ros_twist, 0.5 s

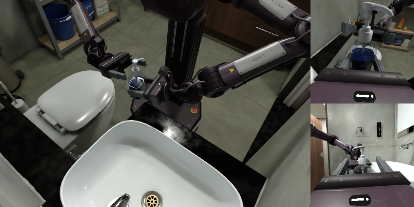R 430 107 212, 4 94 35, 100 -7 6, 84. L 432 118 140, 16 -92 -35, -99 -17 -1, 60. Camera 808 470 729, -48 -34 -81, -60 80 2

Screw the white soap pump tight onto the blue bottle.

right_twist: {linear: {x: -0.005, y: -0.009, z: 0.007}, angular: {x: -0.60, y: -0.34, z: -0.07}}
right_gripper: {position: 0.084}
left_twist: {linear: {x: 0.001, y: 0.002, z: 0.000}, angular: {x: 0.09, y: -0.10, z: 0.02}}
left_gripper: {position: 0.050}
